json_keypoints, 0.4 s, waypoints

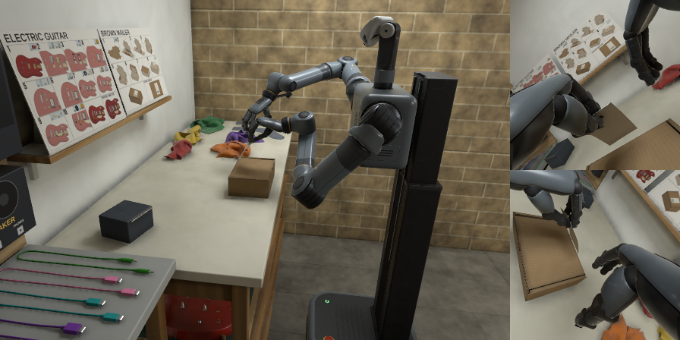R 501 -237 1034, -1 0 -100, 76 65 -1, 83, tips 17 -3 123, 28 97 125, 6 97 125, -17 97 121. L 507 -85 1036, 65 0 -76, -76 -1 -65, 0, tips 17 -39 124, 24 -51 124, 6 -51 125, -13 -48 120. Base. Camera 292 1338 1465, 13 -92 -37, -99 -15 2
{"right": {"points": [501.9, -236.6, 1153.7, 462.0, -270.4, 1034.0, 540.4, -203.3, 1033.4], "thumb": [17.0, -3.1, 123.4], "index": [28.1, 96.6, 125.0], "middle": [5.6, 96.7, 125.0], "ring": [-17.1, 96.8, 121.0]}, "left": {"points": [429.2, -85.7, 1127.0, 499.2, -85.3, 1029.0, 514.4, -85.2, 1042.0], "thumb": [16.7, -38.7, 123.6], "index": [23.8, -50.9, 124.4], "middle": [5.6, -50.9, 125.1], "ring": [-12.7, -48.0, 120.5]}, "base": [0.0, 0.0, 0.000]}

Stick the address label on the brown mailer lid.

{"right": {"points": [501.9, -238.1, 1153.5, 461.7, -271.4, 1033.7, 540.6, -204.6, 1033.3], "thumb": [16.9, -3.8, 123.7], "index": [27.8, 96.7, 125.0], "middle": [5.6, 96.1, 125.2], "ring": [-16.9, 96.8, 121.1]}, "left": {"points": [429.4, -85.8, 1127.0, 499.3, -85.5, 1029.0, 514.6, -85.3, 1041.9], "thumb": [18.6, -52.7, 118.9], "index": [23.0, -43.8, 121.8], "middle": [5.6, -46.5, 122.6], "ring": [-12.9, -48.5, 120.0]}, "base": [0.1, 0.0, 0.000]}
